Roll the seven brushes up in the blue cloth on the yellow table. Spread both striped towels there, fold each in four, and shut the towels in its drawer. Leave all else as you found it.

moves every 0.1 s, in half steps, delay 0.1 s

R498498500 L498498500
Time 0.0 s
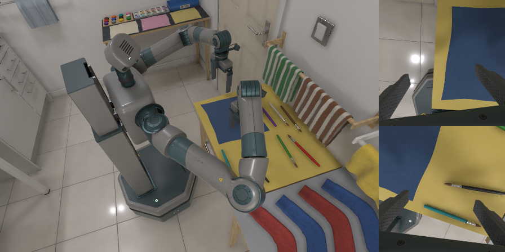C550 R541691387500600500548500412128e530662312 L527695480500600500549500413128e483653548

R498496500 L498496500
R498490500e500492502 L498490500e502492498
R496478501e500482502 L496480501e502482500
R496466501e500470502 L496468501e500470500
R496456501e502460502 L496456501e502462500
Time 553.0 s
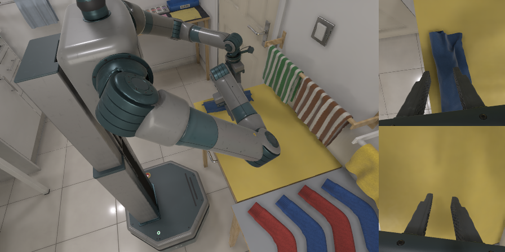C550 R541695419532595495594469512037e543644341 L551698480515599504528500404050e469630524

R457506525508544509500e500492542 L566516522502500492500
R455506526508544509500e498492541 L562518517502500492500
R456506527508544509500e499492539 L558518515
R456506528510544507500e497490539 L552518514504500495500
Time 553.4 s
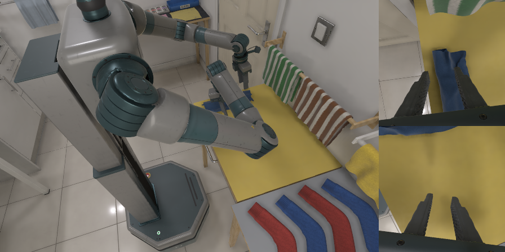C550 R535696423526596492595473488037e542642348 L562701483518598505528500404050e474630521

R458508529510544507504e497490537 L547518512504498495503
R458508529510546507500e497488537 L541518510502500494500
R459508532510544507500e497488537 L533516508502500494500
R459508532508546507500e497488537 L522512504
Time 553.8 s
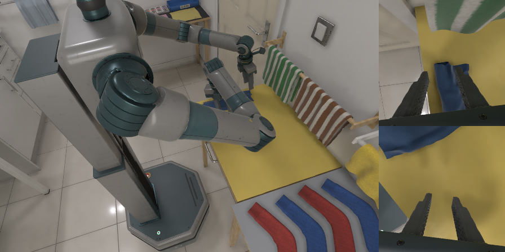C550 R528698428521597491591477464041e542641354 L569704486520598506529500404053e478631517

R460508534508544507500e498488535
R460508534508544509500e498486535
R462508535510544509500e501486532
R462508535510544509500e501484530
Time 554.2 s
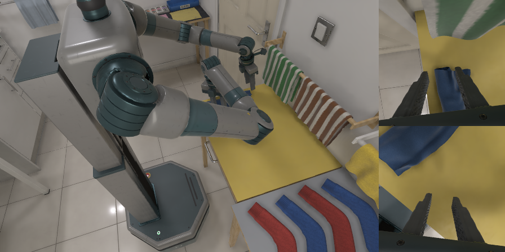C550 R522699434515598491580483443041e541639360 L571706486522597506529500404053e479632516

R465508533510544507500e500486529
R466506536510542507500e490496526
R467508534508542507500e481510521
R469508534508540507500
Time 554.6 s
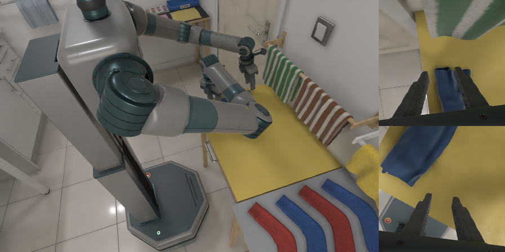C550 R517701439509599493565489425041e541637364 L571705486522597506529500404053e479632516

R471508535508540507504
R473508536508538507500
R473510534508538507500
R475508534509538505497
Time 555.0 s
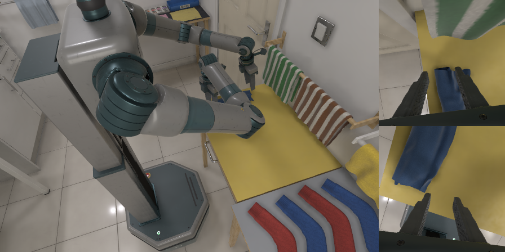C550 R512702445504600496548494412045e536641367 L571706486522597506529500404053e479632516

R476508532509536505500
R478508531505528504500
R480506532503518503500
R480506532
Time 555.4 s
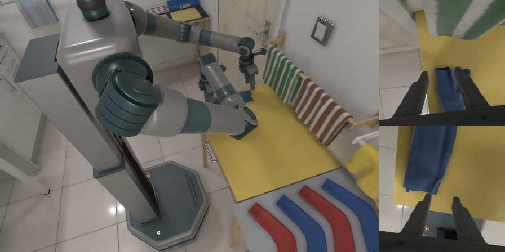C550 R509704450501600499531499405042e532644369 L571706486522597506529500404053e479632516

R484506531
R485506529502500499505
R486506527
R486506525502500501497
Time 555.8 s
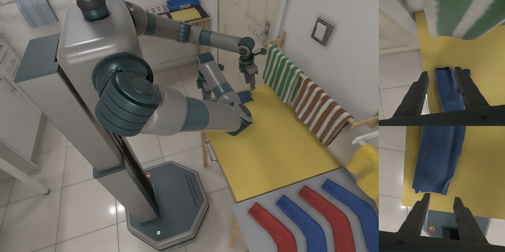C550 R506705455500600499529499404047e528645374 L571706486522597506529500404053e479632516

R486504525
R489504524500500500500
R492504520
R492502519
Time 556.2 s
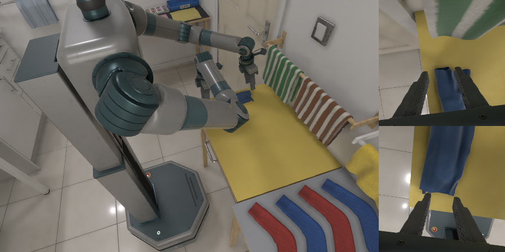C550 R505706460500600499529499404044e526645377 L571706486522597506529500404053e479632516

R493502517
hold
R496500505
hold
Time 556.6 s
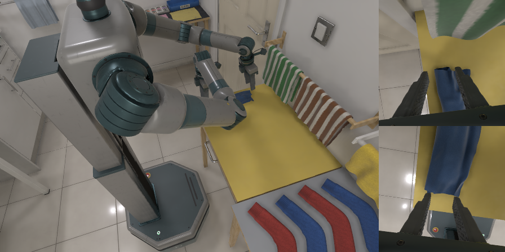C550 R504707462500600499529499404044e524644380 L571706486522597506529500404053e479632516

hold
hold
R499520504502500501516e499500504 L501510498
R500544508502500501518 L502526499
R498562512 L504544499
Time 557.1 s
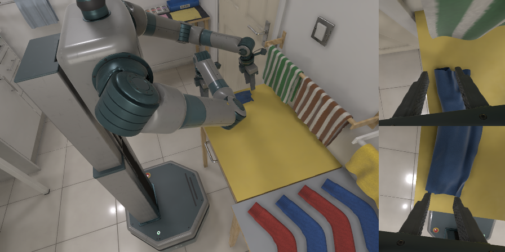C550 R504708463500600499529499404060e524644381 L571706486522597506529500404053e479632516

R498566514 L506554500
R499550510 L506556500
L504550499
L503534497
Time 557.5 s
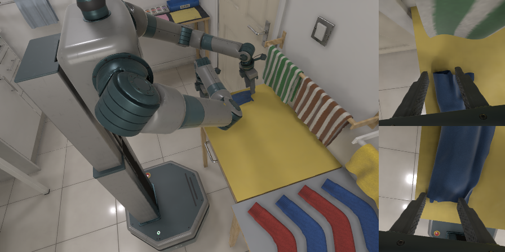C550 R504718465500600499529499404062e521646382 L572715487522597506529500404053e479635513

hold
L499504498
hold
hold
